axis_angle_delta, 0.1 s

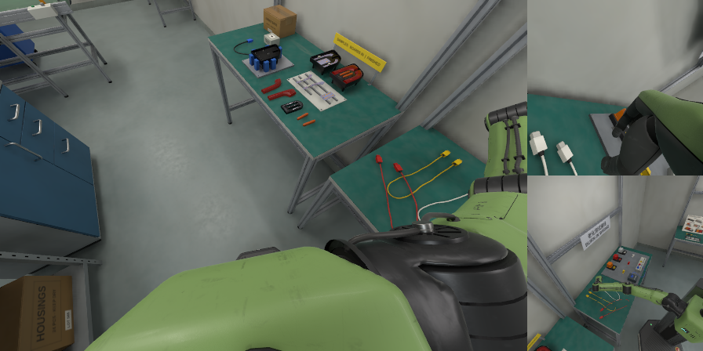R 220 -811 122, -40 -12 -91, -50 -80 33, 18, tips 15 24 124, 15 70 125, 7 43 74, -10 40 66. Base. Camera 115 -13 588, 48 -9 -87, -18 -98 0

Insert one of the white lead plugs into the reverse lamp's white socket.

position: 1.1 -0.2 -1.0; rotation: -0.76 -0.57 -0.32 9.3; gripper: 1.8; thumb: 0.0 0.0 0.0; index: 0.0 0.0 0.0; middle: 0.0 0.0 0.0; ring: 0.0 0.0 -0.1
base: 0.0 0.0 0.0
